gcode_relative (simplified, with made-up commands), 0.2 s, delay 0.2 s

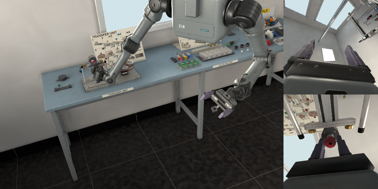R 149 -809 996, -51 -86 0, 86 -51 -7, 39. L 423 290 1199, 96 -6 28, 18 90 -40, 94. Base. Camera 1270 688 1871, -61 -57 -55, -64 77 -9

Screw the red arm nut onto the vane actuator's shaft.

T1 G91 G1 X-0.5 Y0.3 Z0.0 A-12.2 B-19.6 C2.0 S39.3
